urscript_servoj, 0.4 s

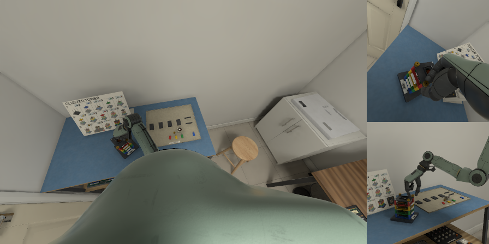R joints -23 12 99 28 -86 -47, 518 300 158, 1 0 -100, 27 96 0, 11, tips 20 35 148, 20 77 150, 8 52 88, -14 48 79. Torso joints 826. Base. Camera 99 -16 941, 52 -11 -85, -20 -98 0
servoj([-0.4016, 0.2155, 1.7234, 0.4819, -1.5004, -0.8250])
rq_move(231)
set_thumb([0.020, 0.035, 0.148])
set_index([0.020, 0.077, 0.150])
set_middle([0.008, 0.052, 0.088])
set_ring([-0.014, 0.048, 0.079])
set_torso([0.826])
set_base([0.000, 0.000, 0.0000])

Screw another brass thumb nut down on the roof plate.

servoj([-0.3691, 0.3816, 1.4811, 0.6513, -1.7549, -1.3362])
rq_move(249)
set_thumb([0.020, 0.040, 0.148])
set_index([0.021, 0.070, 0.150])
set_middle([0.007, 0.052, 0.090])
set_ring([-0.014, 0.048, 0.080])
set_base([0.000, 0.000, 0.0001])
